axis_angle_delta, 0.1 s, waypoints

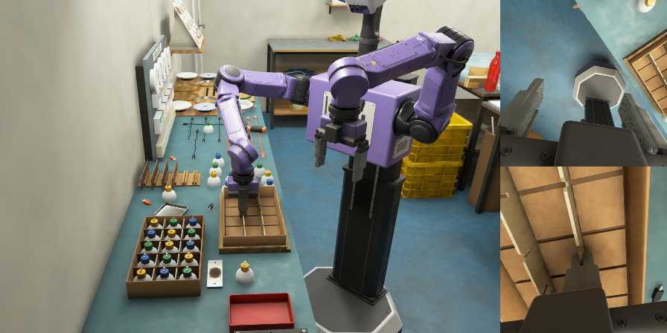R 504 -109 41, 0 0 -100, 75 -66 0, 2. L 536 243 339, 0 0 -100, 0 -100 0, 94. Base. Camera 1312 730 778, -63 -64 -44, -71 70 1

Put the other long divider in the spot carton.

right position: 0.0 0.0 0.0; rotation: -0.91 -0.16 -0.38 0.2; gripper: 2.9
left position: 0.0 0.0 0.0
base: 0.0 0.0 0.0
